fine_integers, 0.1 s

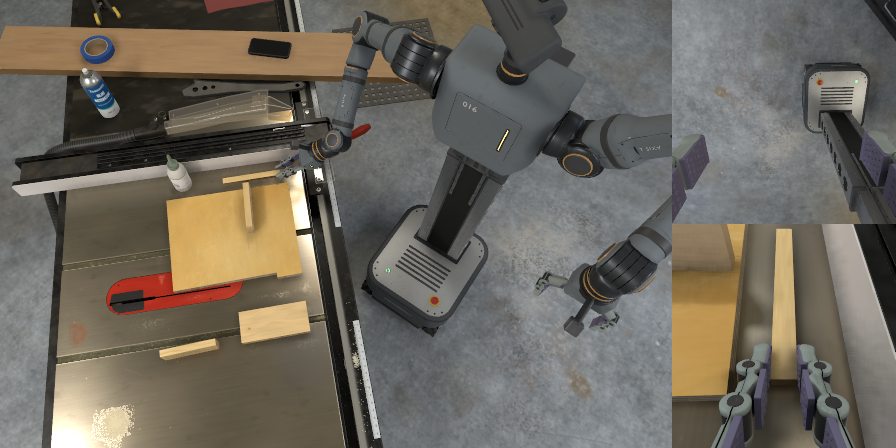R 290 -507 27, 54 -59 -60, -73 -68 0, 18. L 402 336 488, 0 0 -100, 0 -100 0, 106. Camera 885 128 1460, -34 -24 -91, -58 81 0
29016,-50654,2732,23200,-10068,11552,1828,40226,33629,48817,-31412,6,38,10600

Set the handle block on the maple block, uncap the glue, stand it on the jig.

28947,-50638,2152,23275,-10063,11499,986,40187,33670,48829,-31415,6,15,10600
